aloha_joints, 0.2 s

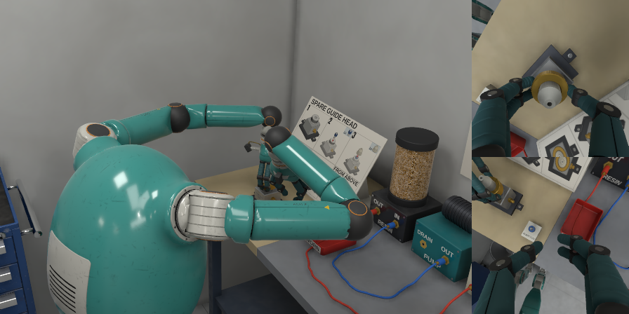R joints 74 59 -43 129 72 -98 156, 433 -139 1033, 41 10 -91, 24 -97 0, 22, tips 0 -20 145, 12 19 146, -12 19 146. L joints 91 31 -67 65 84 -92 -104, 563 65 939, 0 0 -100, 91 41 0, 47, tips 0 32 145, 12 -31 146, -12 -32 146. Torso joints 477. Base. Camera -679 -1024 1868, 63 63 -45, 71 -70 1
[1.588, 0.540, -1.166, 1.131, 1.463, -1.607, -1.815, 0.37, 0.000, 0.032, 0.145, 0.012, -0.031, 0.146, -0.012, -0.032, 0.146, 1.298, 1.024, -0.756, 2.259, 1.249, -1.709, 2.717, 0.18, 0.000, -0.020, 0.145, 0.012, 0.019, 0.146, -0.012, 0.019, 0.146, 0.477, 0.000, 0.000, 0.000]

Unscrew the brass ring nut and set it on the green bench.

[1.576, 0.533, -1.142, 1.134, 1.439, -1.621, -1.340, 0.25, 0.000, 0.010, 0.139, 0.012, -0.012, 0.141, -0.012, -0.013, 0.142, 1.298, 1.025, -0.755, 2.260, 1.249, -1.709, 2.716, 0.18, 0.000, -0.021, 0.146, 0.012, 0.020, 0.147, -0.012, 0.020, 0.147, 0.477, 0.000, 0.000, 0.000]
